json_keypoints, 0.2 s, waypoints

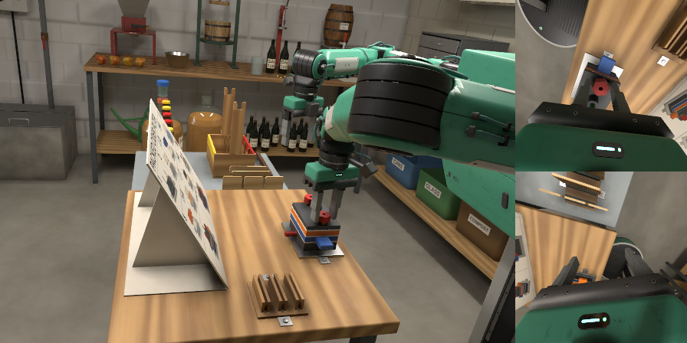R 388 -430 169, 0 0 -100, -87 -49 0, 90. L 393 -126 97, 0 2 -100, 96 30 1, 38. Camera 708 642 529, -18 -90 -39, -98 15 10
{"right": {"points": [387.3, -430.5, 289.0, 435.6, -403.3, 169.2, 339.5, -456.8, 168.8]}, "left": {"points": [393.1, -127.7, 217.0, 421.2, -117.3, 97.2, 365.7, -134.4, 96.8]}}

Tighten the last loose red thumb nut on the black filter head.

{"right": {"points": [387.2, -430.3, 289.0, 435.5, -403.2, 169.2, 339.5, -456.7, 168.8]}, "left": {"points": [393.2, -128.5, 227.1, 419.2, -113.7, 107.3, 367.1, -139.3, 106.9]}}
